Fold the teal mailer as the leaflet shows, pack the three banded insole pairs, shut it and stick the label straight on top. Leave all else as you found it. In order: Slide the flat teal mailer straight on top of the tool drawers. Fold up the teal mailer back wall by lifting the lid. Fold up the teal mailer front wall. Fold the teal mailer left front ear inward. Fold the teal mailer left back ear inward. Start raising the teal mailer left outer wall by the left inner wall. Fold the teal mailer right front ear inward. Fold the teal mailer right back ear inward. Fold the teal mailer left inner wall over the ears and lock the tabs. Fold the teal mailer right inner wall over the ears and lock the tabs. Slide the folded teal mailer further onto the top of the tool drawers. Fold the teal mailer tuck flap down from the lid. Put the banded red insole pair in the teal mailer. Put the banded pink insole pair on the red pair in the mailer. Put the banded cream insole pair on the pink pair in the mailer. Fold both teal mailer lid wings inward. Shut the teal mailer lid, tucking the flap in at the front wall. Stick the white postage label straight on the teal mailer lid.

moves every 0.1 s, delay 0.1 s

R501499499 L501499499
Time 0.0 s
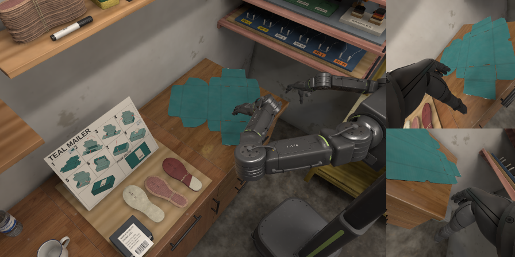C553 R636773509500600500441500581081t513490603i518589604m503590605r489590602l476588586e726732482 L560743448500600500559500419080t513510603i518411604m503410605r489410602l476412586e544688360

B501501501
B502502504
B504504507
B506506509
B506506509
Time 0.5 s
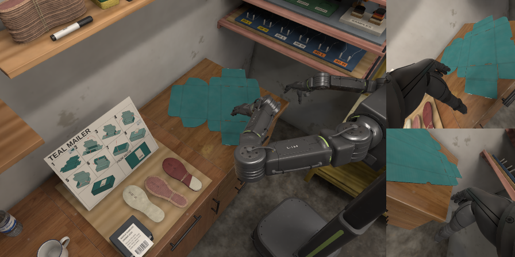C553 R633773509500600500440500580081t513490603i518589604m503590605r489590602l476588586e724732483 L558743447500600500560500420080t513510603i518411604m503410605r489410602l476412586e543688359

B504504507
hold
hold
hold
hold
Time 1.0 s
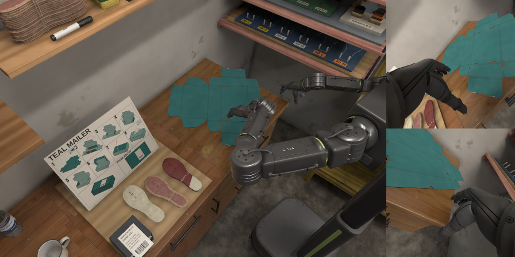C553 R629773509500600500439500579081t513490603i518589604m503590605r489590602l476588586e720732484 L555743445500600500561500421080t513510603i518411604m503410605r489410602l476412586e541688357

hold
R499500500
hold
hold
L502499499
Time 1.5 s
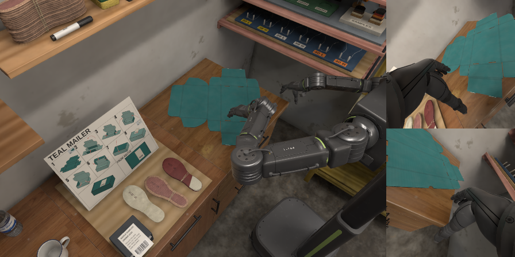C553 R629773509500600500439500579081t513490603i518589604m503590605r489590602l476588586e720732484 L555744446500600500561500421080t513510603i518411604m503410605r489410602l476412586e541688357

hold
hold
hold
hold
hold
hold
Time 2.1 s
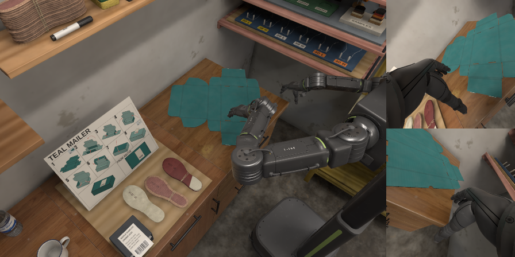C553 R629773509500600500439500579081t513490603i518589604m503590605r489590602l476588586e720732484 L555743446500600500561500421080t513510603i518411604m503410605r489410602l476412586e541688357

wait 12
B500501500
B498508500
B496521500
B493536499
B491547499
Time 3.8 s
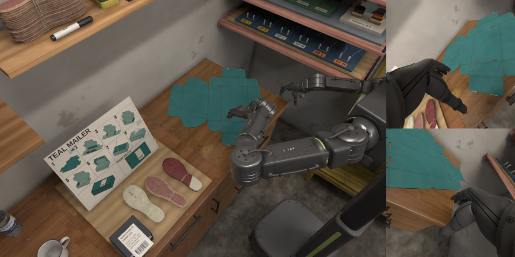C553 R627773506500600499439500579081t513490603i518589604m503590605r489590602l476588586e717732481 L553743443500600499561500421080t513510603i518411604m503410605r489410602l476412586e539688354

B490551500
B491547500
B493538500
B495524499
B500510502
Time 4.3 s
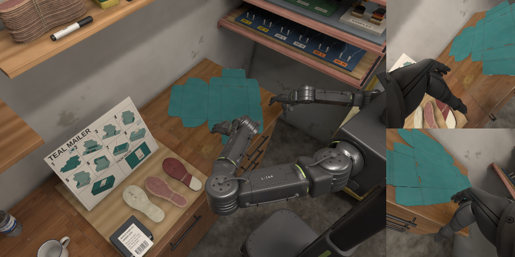C553 R609772486501600501439500579081t513490603i518589604m503590605r489590602l476588586e702732463 L534744423501600501561500421080t513510603i518411604m503410605r489410602l476412586e523688337

B508501512
B520498529
B531500547
B539501560
B544503567
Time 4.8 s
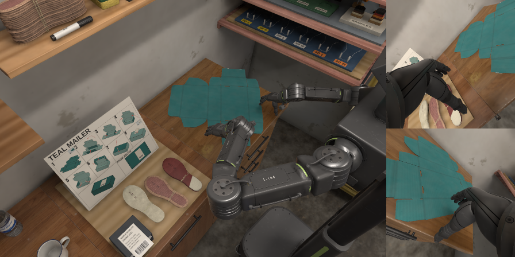C553 R594773489499600500432500573081t513490603i518589604m503590605r489590602l476588586e688732470 L526743419499600500568500427080t513510603i518411604m503410605r489410602l476412586e519688331

B545502568
B541502563
B534501552
B524501536
B511500518
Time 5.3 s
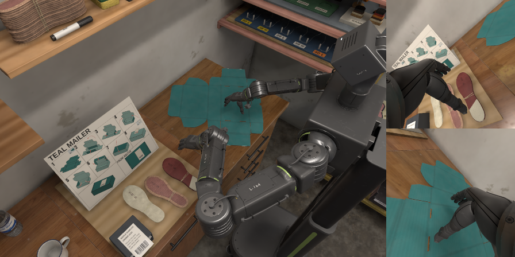C553 R552773489501600500417500556081t513490603i518589604m503590605r489590602l476588586e649732492 L501744406500600500583500444080t513510603i518411604m503410605r489410602l476412586e516688318

hold
hold
hold
hold
hold
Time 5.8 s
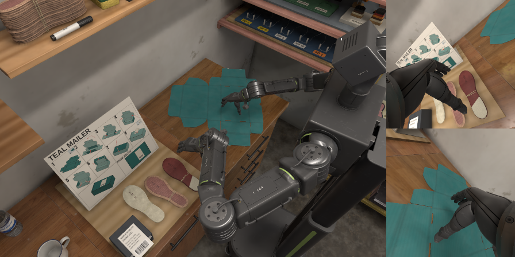C553 R551772488500600500416500555081t513490603i518589604m503590605r489590602l476588586e644732494 L501743404500600500584500445080t513510603i518411604m503410605r489410602l476412586e516687316

hold
hold
hold
hold
hold
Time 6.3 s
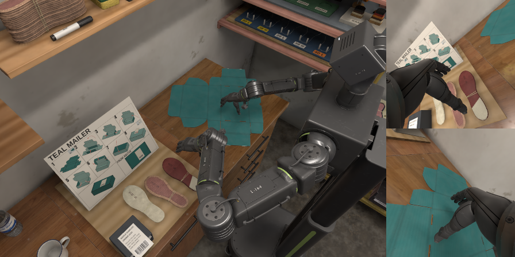C553 R550773488500600500416500555081t513490603i518589604m503590605r489590602l476588586e644732494 L500743405500600500584500445080t513510603i518411604m503410605r489410602l476412586e516688316

hold
hold
R501495516502498499500 L509501512499504501500
R502491533505496497500 L519503525497508502500
R502486553508493496500 L531505541495512503500
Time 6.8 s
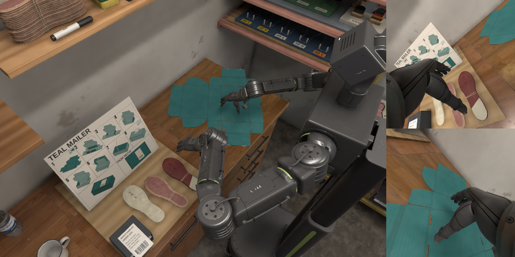C553 R550772491501600501416500554081t513490603i518589604m503590605r489590602l476588586e644732495 L501744406500600500582500443080t513510603i518411604m503410605r489410602l476412586e515688317

R502484564509492495500 L537506552494514503500e479508560
R502482571510491494500 L541507558493516503500e478495572
R502481573511491494500 L541507559493517504500e481482579
R502480572511491494500 L542507558493517504500e487473583
R502480571511491495500 L542506556494517504500e496468585
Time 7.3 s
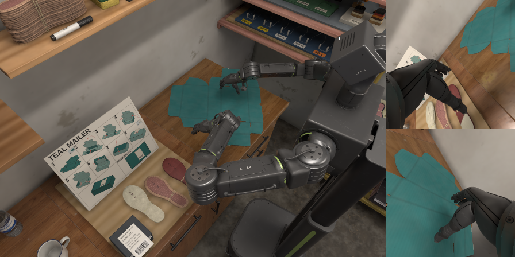C553 R551766519509598515410501543081t513490603i518589604m503590605r489590602l476588586e644721503 L517747429494599491568497427080t513510603i518411604m503410605r489410602l476412586e507689342

R502480571511491495500 L542506556494517503500e505464587
R502481571511491495500 L540506554494517503500e515470583
R502481571511491494500 L535506548494515503500e517482567
R501482571512491494500 L528505539496512503500e516496549
R501481570512491494500 L518502523498507502500e511500529
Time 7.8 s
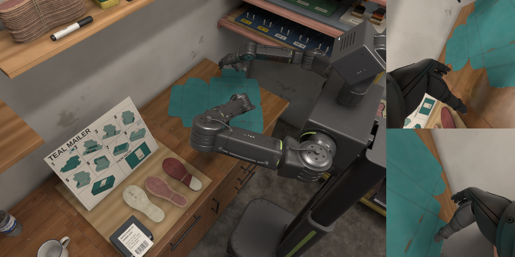C553 R552758551514594531405504531081t513490603i518589604m503590605r489590602l476588586e641712509 L534750451485597483549492413080t513510603i518411604m503410605r489410602l476412586e510676378

R501481567512491495500 Le505502513
R501483559510492495500
R501486547508494496500
R501491529506496497500
hold
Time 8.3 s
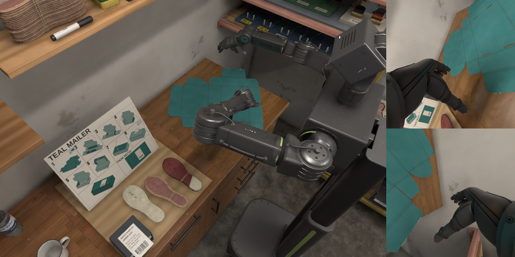C553 R553751579516588546402508520081t513490603i518589604m503590605r489590602l476588586e630705511 L537750456483597483545492411080t513510603i518411604m503410605r489410602l476412586e513676385

hold
R500499498
hold
hold
hold
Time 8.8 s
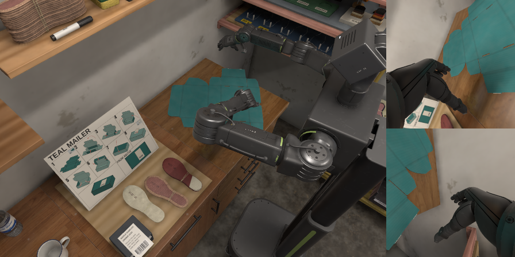C553 R553750581517586548402508519081t513490603i518589604m503590605r489590602l476588586e628704511 L537750456483597483545492411080t513510603i518411604m503410605r489410602l476412586e513676385

L500500499
R501499497
R501498496
hold
hold
hold
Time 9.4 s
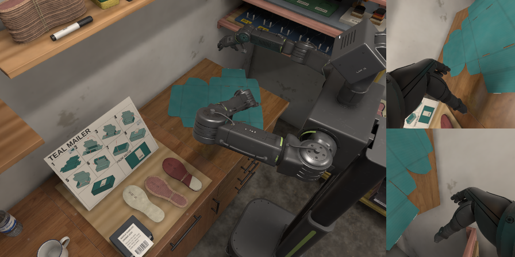C553 R553750580517586548402508520081t513490603i518589604m503590605r489590602l476588586e628704511 L537751456483597483545492411080t513510603i518411604m503410605r489410602l476412586e513676385

Re497502500 Le500500500
R501502498e497505500 L500502498e500503500
R501508498e497511500 L501509498e500510500
R501516498e497518500 L501517498e500518500
R500524498e496524499 L501525499e500526500
R500531498e495528498 L500531499e500531501
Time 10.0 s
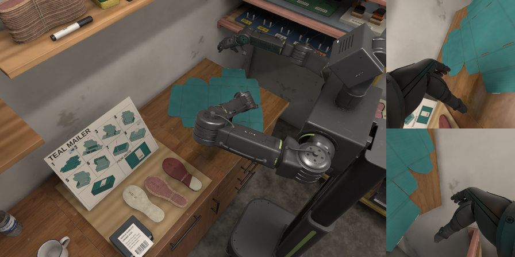C553 R553754580517586548402508520081t513490603i518589604m503590605r489590602l476588586e628707511 L537755456483597483545492411080t513510603i518411604m503410605r489410602l476412586e513679385

R500530498e495527498 L500530499e500530501
R501526498e496525499 L500527498e500526500
R501522498e497524500 L501524498e500524500
R501522498e497525500 L501523498e500524500
R501524498e497527500 L501525498e500527500
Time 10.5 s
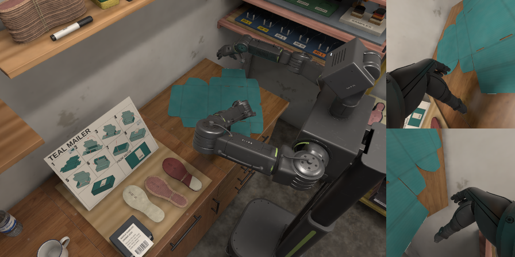C553 R553766580517586548402508520081t513490603i518589604m503590605r489590602l476588586e628718511 L537767456483597483545492411080t513510603i518411604m503410605r489410602l476412586e513691385

R501525498e497527499 L500526499e500528500
R500524498e497526499 L500525499e500526500
R500524498e497525499 L500524499e500526500
R501524498e497525500 L501524498e500525500
R501520498e498524500 L501521498e500523499
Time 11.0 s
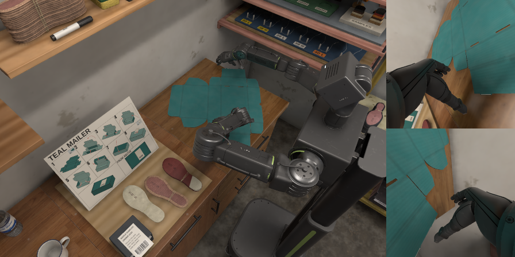C553 R553777580517586548402508519081t513490603i518589604m503590605r489590602l476588586e628730511 L537778456483597483545492411080t513510603i518411604m503410605r489410602l476412586e513702385

R501513498e498519500 L500514498e500517499
L500506499
hold
hold
hold
hold
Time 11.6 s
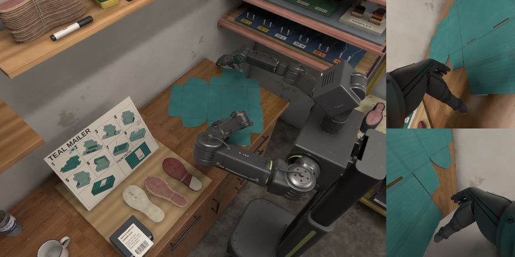C553 R553782580517586548402508520081t513490603i518589604m503590605r489590602l476588586e628737511 L537782456483597483545492411080t513510603i518411604m503410605r489410602l476412586e513708385

R500512497 L500512497
R499523495 L500524495
R499530494 L501530494
R499526495 L501526495500500499500
R500520496 L501520496
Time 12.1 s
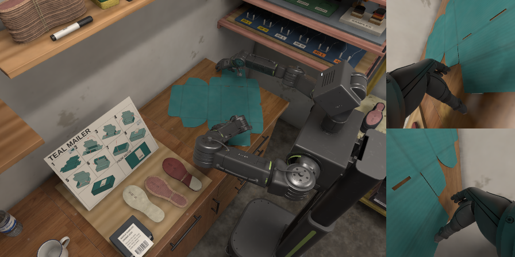C553 R553789579517586548402508520081t513490603i518589604m503590605r489590602l476588586e627739510 L537790455483597483545492411080t513510603i518411604m503410605r489410602l476412586e513713385

R501514497500499501500 L501514498
R501508498 L500508498
hold
L500504499
hold
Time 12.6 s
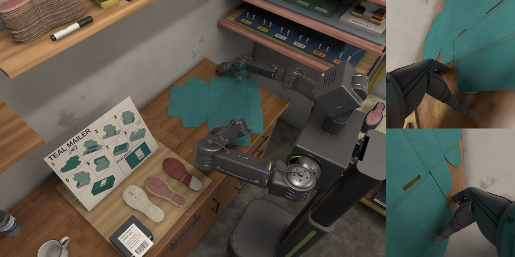C553 R553794579515586548402506519081t513490603i516590604m503590605r489590602l476588586e626741509 L537794454483597484545493411080t513510603i517410604m503410605r489410602l476412586e514717385

Ri503499501
L500503499m501500501
R502502497 L502502501
R505502494i504499501 L505502503i501500500m502500501e503499507
R510502490 L510502506e506498513
R513502486 L514502508e507501514
R516502484499500499500i505496502 L511502504m503499500
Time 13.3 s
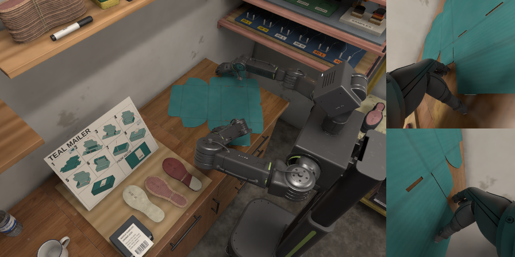C553 R554794577515586548402506519081t513490603i516592603m503590605r489590602l476588586e629742509 L538794456483597484545493411080t513510603i517411604m502411605r489410602l476412586e515716387

R517501481498500499500 L505502498
R517501479496501499500i505494502 L496502489m504500501
R518501476495501499500i504493503 L489502482499501499500i501501501
R520502470494501499500 L483502475i501502501m502503501
R524502464494501499500i504495502 L478502470m500505501e488495472
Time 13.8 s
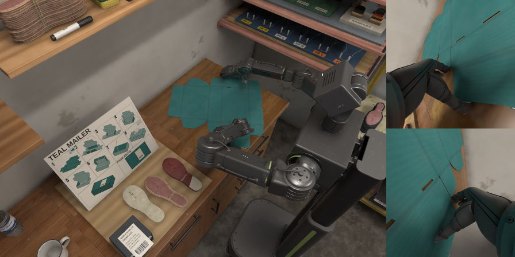C553 R560794570514588546402506520081t513490603i517590604m503590605r489590602l476588586e640742510 L539794455483597484545493411080t513510603i518410604m506406605r489410602l476412586e514716387

R528502456493501499500i504495502 L475502466m500506501e487492467
R532502451491501499500 L473502464m499506501e488493464
R534502447490501499500 L473502463m499506502e489492462
R534502445490501499500i504495502 L474502464i499500500m499506502e491494462
R532503446491501500500 L476502467m498506502e493493465
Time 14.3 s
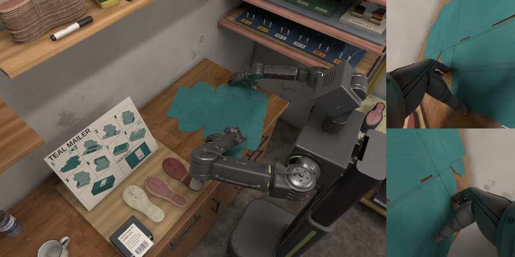C553 R571794552513592537402506521081t513490603i518589604m503590605r489590602l476588586e658739510 L529794442483597485544493411080t513510603i519412604m506409605r489410602l476412586e509714372

R530503449492501500500 L479503470m498506501e495495469
R525503456493501499500 L482503475i500499500m498505501e497496475
R521503462493501499500 L486503479m497505501e498495481
R517502470 L489502484e499496486
R513502476496500498500 L491502487
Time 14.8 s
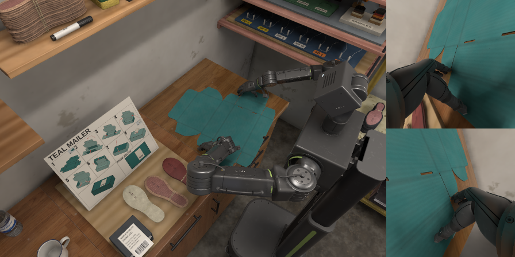C553 R582794532511596527403505522081t513490603i518589604m503590605r489590602l476588586e671729508 L521794431483597485544493411080t513511603i517412604m504411605r489410602l476412586e506711359

R509502484497500498500
Ri503495502 Lm499503501
R503503495 Li501498500
Lm500502501
hold
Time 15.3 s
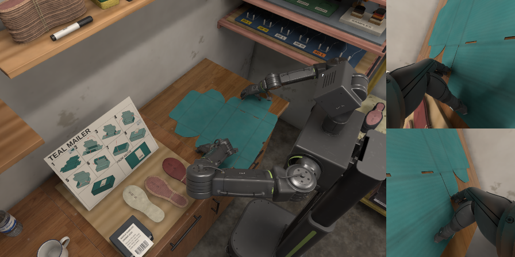C553 R585794526511596524403506523081t513490603i518589604m503590605r489590602l476588586e673725508 L518794429483597484544493411080t513511603i517411604m502412606r489410602l476412586e506711356

hold
Lm501501500
Rm501499500 B499501499
Ri503495502 Lm501500500 B498503497
B497504496
B496504495
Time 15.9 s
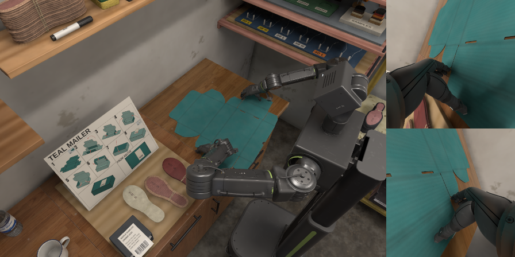C553 R586794526511596524403506523081t513490603i518590604m503591605r489590602l476588586e674725507 L518794428483597484544493411080t513511603i518410604m503412605r489410602l476412586e506711356

Ri502494502 Lm501501501 B496505495
Rm500498501 Li501501500 B495506494
B495507493
L501502498i501503501m502504501 B494507492
Rm501497501 Li501505502m502505501 B494508491
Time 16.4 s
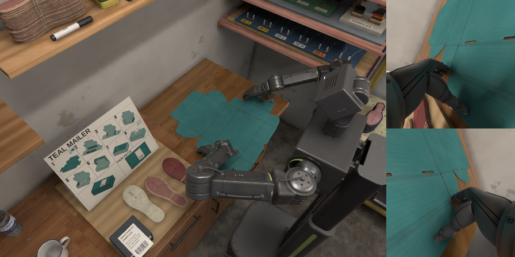C553 R589794523512596524403506525081t513490603i518590604m503591605r489590602l476588586e677725503 L519794427483597484543493410080t513511603i517410603m502408605r489410602l476412586e506711355

Li501507502m502506501 B493508491
Ri502493502 Lm502506501 B493508491
Rm501496501 Li501507502 B493508491
Li501510503 B493509491
Li501511503 B493509491
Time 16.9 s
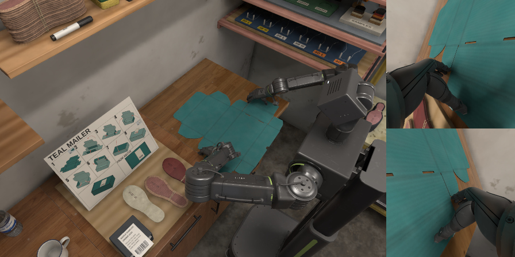C553 R594794519513596523404506528081t513490603i518590604m503590605r489590602l476588586e681725496 L521794425482597485540493409080t513510603i517412604m504411605r489410602l476412586e505711353

B493508491
R502503498m501497500 B494508491
Li501510502 B494508492
Li501510502 B494507493
Li502511502m500500501 B494506493
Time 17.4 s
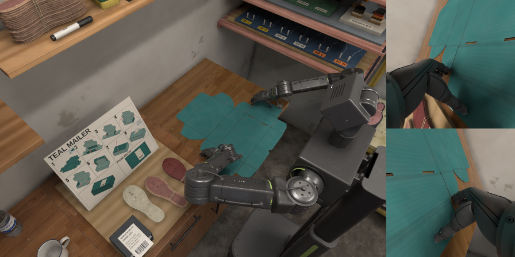C553 R598794514513596523405506531081t513490603i518590604m503589605r489590602l476588586e685725489 L523794423482597486537494407080t513511603i517414605m504413606r489410602l476412586e505711351

B495506494
Ri501492503 Lm500499500 B496505495
Rm501499500 Li502511502 B497504496
B498503496
Rm501499500 Lm499499499 B498503497
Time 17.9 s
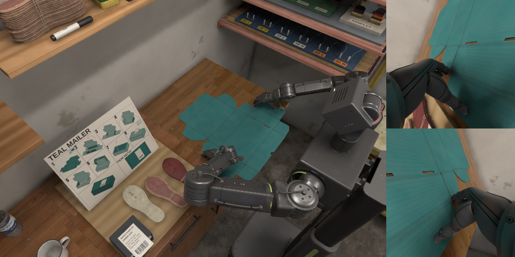C553 R601794511514596523406506533081t513490603i518589604m504589605r489590602l476588586e687725484 L524794421481597486535494407080t513511603i517416605m504412606r489410602l476412586e504711350

hold
Rm500499501 B498502498
B495506493
Rm500499501 Li503510502 B492511489
B493509490
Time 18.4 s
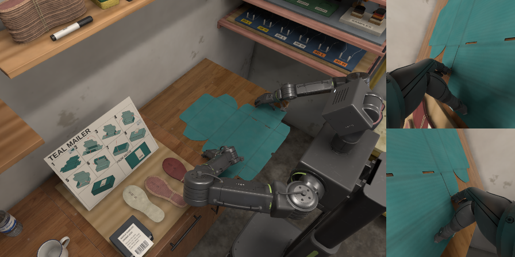C553 R603794510514597522406506534081t513489603i518589604m503591605r489590602l476588586e689725481 L524794421481597487534494406080t513511603i516417605m503411605r489410602l476412586e504711350

L501503495498501499500
hold
Ri502496501m500500499
Ri502498501
Ri501499500m500501499 Li502507502
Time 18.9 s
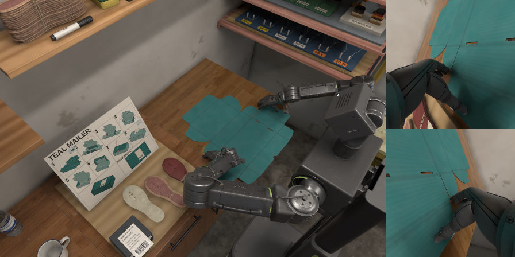C553 R606794506514596522407506535081t513489603i519585606m504588606r489590602l476588586e691725477 L526793419481597487532494405080t513511603i517419606m503411605r489410602l476412586e504711349

Ri500499500
Ri500501500 Li503505501
Li503503500
Li503502500
Ri500501499 Li503501500
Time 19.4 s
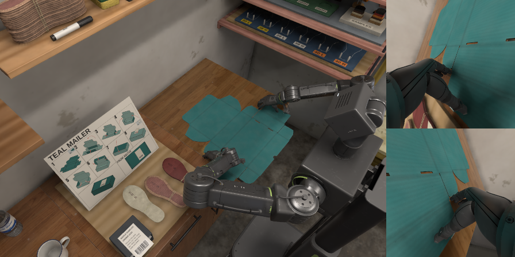C553 R606794506514597522407506535081t513489603i518586605m504589605r489590602l476588586e691725477 L526793419481597487532494405080t513511603i517419607m503411605r489410602l476412586e504711349

Ri500502499
hold
R500500501500500500500i500502499 L500500501500500500500t504494502i500497500m500491499r499491497l498495497
Lt503486502i501486495m500485496r498486494l497496497
Ri500502499 Lt501476503i502486496m501485495r497486493l496496497
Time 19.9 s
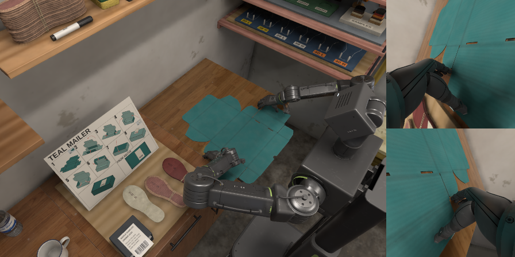C553 R606794506514597522406506535081t513489603i518588604m504589605r489590602l476588586e691725477 L526793419481597487532494405080t513510604i517419606m503408605r489408602l476411585e504711349

Ri500499500 Lt500465501i503489496m501486494r498487492l496496497
Ri500498501 Lt501464495i505490495m500486492r498487491l496494495
Ri501496502 Lt503464491i507495497m500487492r499488490l498495495
Ri501496502 Lt505466486i504494497m500490494r499490491l498496496
Ri501496501 Lt506471480i500494497m500494496r499493493l498494494
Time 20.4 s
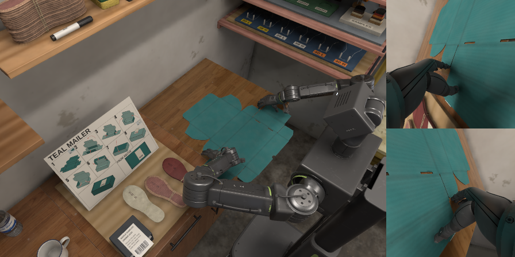C553 R606794507514597522407506535081t513489603i517587605m504589605r489590602l476588586e691724477 L526793419481597487532493405058t516465603i522403601m504384595r486385588l470403579e504711349

R500500498 Lt506475478i496494496m500495497l498494494
L500500498t504484482i497494496m500495497
Ri502498500 Lt501492487i499494495m500496497l499498497
Ri502497501 Lt503497494i501492494m500496496
Ri502495501 Lt504499497i501492493m500497497l499498498
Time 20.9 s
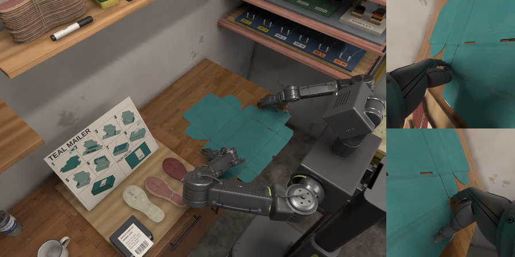C553 R605794507514597522407505535081t513489603i517585605m504589605r489590602l476588586e691724477 L525793419481597487532493405034t523431576i520395595m504374589r485378582l468397572e504711349

Ri501494502 Lt504500499i501491492
Lt504500499i501491492
Ri501494502 Lt504500499i501493493l501501501
Ri501495501 Lt504500499i501496495
R501501499 L501499498t504500499
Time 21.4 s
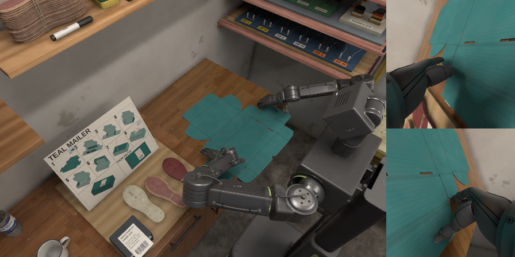C553 R605794507514597522407505535081t513489603i517584606m504589605r489590602l476588586e691724477 L525794419481597487532493405041t530430573i522381584m504371586r485378582l467395570e504711349

Lt504500499
Ri501496501 Lt504500499
Lt504500498
hold
Lt503499498
